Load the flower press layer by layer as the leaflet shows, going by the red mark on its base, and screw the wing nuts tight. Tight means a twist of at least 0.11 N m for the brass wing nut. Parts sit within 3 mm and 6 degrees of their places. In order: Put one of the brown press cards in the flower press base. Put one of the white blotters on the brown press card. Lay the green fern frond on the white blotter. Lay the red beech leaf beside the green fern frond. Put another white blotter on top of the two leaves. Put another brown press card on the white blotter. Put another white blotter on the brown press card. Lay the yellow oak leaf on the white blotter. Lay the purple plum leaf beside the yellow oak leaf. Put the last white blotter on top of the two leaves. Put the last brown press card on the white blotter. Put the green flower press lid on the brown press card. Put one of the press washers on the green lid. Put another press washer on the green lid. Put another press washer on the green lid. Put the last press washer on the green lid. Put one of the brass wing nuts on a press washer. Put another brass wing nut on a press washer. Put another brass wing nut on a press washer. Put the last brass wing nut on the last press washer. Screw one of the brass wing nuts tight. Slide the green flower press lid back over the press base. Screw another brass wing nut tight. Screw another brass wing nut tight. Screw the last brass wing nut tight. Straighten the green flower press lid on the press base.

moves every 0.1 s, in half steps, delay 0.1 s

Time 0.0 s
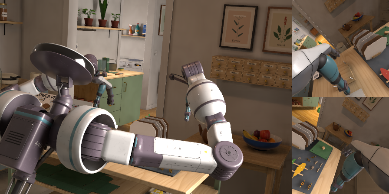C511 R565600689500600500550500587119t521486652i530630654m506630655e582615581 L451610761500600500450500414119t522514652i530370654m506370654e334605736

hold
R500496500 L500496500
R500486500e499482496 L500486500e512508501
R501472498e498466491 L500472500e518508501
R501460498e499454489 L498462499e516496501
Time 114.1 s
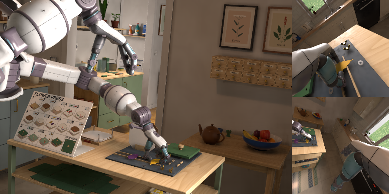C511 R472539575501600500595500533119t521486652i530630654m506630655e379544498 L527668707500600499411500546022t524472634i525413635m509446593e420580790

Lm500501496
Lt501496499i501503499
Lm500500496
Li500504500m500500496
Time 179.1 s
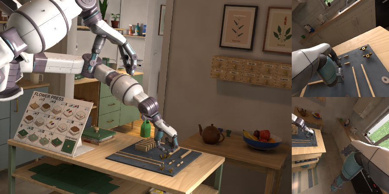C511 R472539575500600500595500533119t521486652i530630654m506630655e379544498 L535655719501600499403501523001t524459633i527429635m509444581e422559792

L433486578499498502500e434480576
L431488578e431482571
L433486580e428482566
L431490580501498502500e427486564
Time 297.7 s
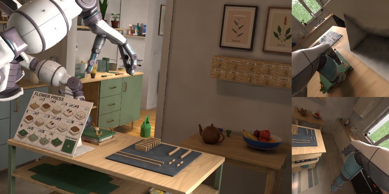C511 R473539575500600500595500533119t521486652i530630654m506630655e379545498 L417650789500600500429500570021t522470653i522412655m508446593e298559832

L499500489
L497502489i499500500
L493502490
L491500489i500502499
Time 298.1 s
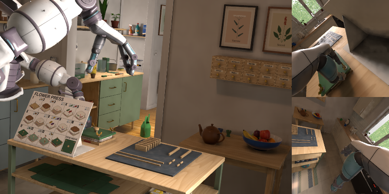C511 R473539575500600500595500533119t521486652i530630654m506630655e379545498 L417650787500600500429500570021t522470653i522411656m508446593e298559832

L489500488
L486500492i500503499
L481500494
L476500495
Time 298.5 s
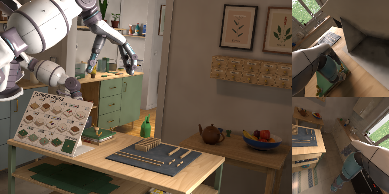C511 R473539575500600500595500533119t521486652i530630654m506630655e379545498 L414650785500600500429500570021t522470653i522412655m508446593e295559832

L475500499
L476500505i500503499
L480500511
L483500514i500503500
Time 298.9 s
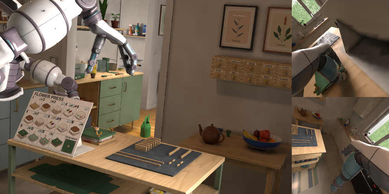C511 R473539575500600500595500533119t521486652i530630654m506630655e379545498 L409650785500600500429500570020t522470653i522413654m508446593e290559830

L487500515e482506491
L492502514e485508494
L496502513
L499500512
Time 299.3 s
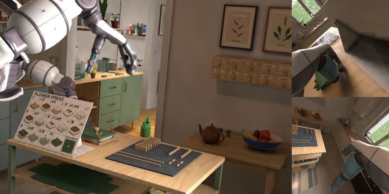C511 R473539575501600500595500533119t521486652i530630654m506630655e379544498 L407650788500600500429500570020t522470653i522413655m508446593e287560829

L500500513
L503500511
L503500511
L505500512
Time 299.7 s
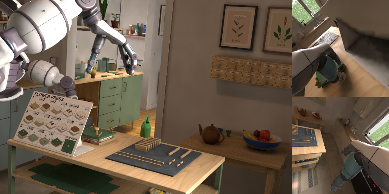C511 R473539575500600500595500533119t521486652i530630654m506630655e379544498 L407650790500600500429500570020t522470653i522414655m508446593e286560829

hold
hold
hold
L505500506
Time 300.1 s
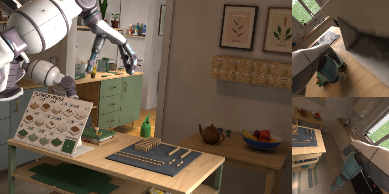C511 R473539575500600500595500533119t521486652i530630654m506630655e379544498 L408650791500600500429500570019t522470653i522415655m508446593e287560829

L510500509
L514500510
L516500509
L521500506i499499499
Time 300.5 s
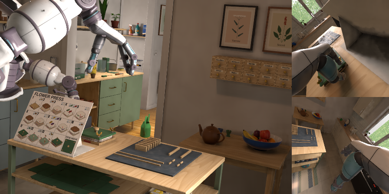C511 R472539575501600500595500533119t521486652i530630654m506630655e379544498 L410650793500600500429500570019t522470653i523416655m508446593e289560830

L525500501i499498500
L524502495
L522502490i499496501
L518502489
